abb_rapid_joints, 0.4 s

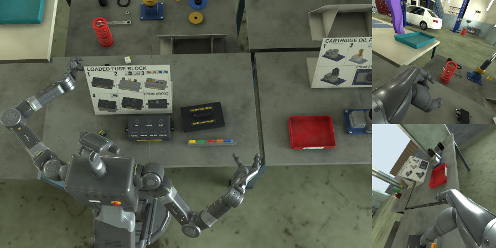R joints 144 146 -72 115 -94 76 -100, 175 -648 187, 95 20 -24, 12 -95 -30, 96, tips 15 -12 123, 21 106 124, 4 106 125, -13 107 122, -28 104 102. L joints 103 51 -97 98 39 -55 132, 679 229 78, 55 -50 -67, -67 -74 0, 26, tips 15 -18 124, 15 -76 125, 6 -44 74, -10 -40 66, -21 -39 60. Torso joints 190. Base. Camera -257 -425 1783, 34 4 -94, 7 -100 -2
T_ROB_R: MoveAbsJ [144.2,146.5,-72.4,115.2,-93.8,76.5,-99.8], vmax, fine, tool0;
T_ROB_R: g_MoveTo 96.0;
T_ROB_R: Set_thumb [15.0,-12.1,123.1];
T_ROB_R: Set_index [21.1,105.7,124.2];
T_ROB_R: Set_middle [3.9,106.3,125.3];
T_ROB_R: Set_ring [-12.5,106.7,121.6];
T_ROB_R: Set_little [-28.2,104.4,102.2];
T_ROB_L: MoveAbsJ [103.3,50.9,-97.3,98.5,39.5,-54.8,131.5], vmax, fine, tool0;
T_ROB_L: g_MoveTo 26.4;
T_ROB_L: Set_thumb [14.6,-18.3,124.5];
T_ROB_L: Set_index [15.1,-75.6,125.4];
T_ROB_L: Set_middle [6.0,-43.8,74.3];
T_ROB_L: Set_ring [-10.1,-40.1,66.3];
T_ROB_L: Set_little [-21.4,-39.1,59.9];
Set_torso [190.5];
Set_base [0.0,0.0,0.0];

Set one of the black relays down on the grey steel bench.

T_ROB_R: Set_ring [-12.6,106.7,121.6];
T_ROB_L: MoveAbsJ [103.5,50.6,-97.7,95.9,45.0,-47.5,121.8], vmax, fine, tool0;
T_ROB_L: Set_thumb [14.8,-18.0,124.5];
T_ROB_L: Set_index [15.0,-75.7,125.4];
T_ROB_L: Set_middle [6.0,-43.9,73.7];
T_ROB_L: Set_little [-21.1,-39.1,60.0];
Set_base [-0.2,-0.3,0.0];
